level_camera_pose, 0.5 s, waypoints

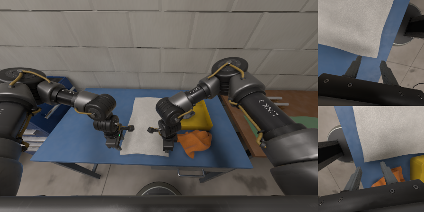R 42 577 229, 0 100 1, 3 -1 100, 50. L -213 577 240, 0 100 0, -2 0 -100, 50. Base. Head 0 48. Camera 1517, 0 74 67, 100 0 0
R511644307500600501503499600050 L447644310500600500498500400050 B500500500 E500500

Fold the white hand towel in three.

R510665305501600500504500600050 L446665308500600500497500400050
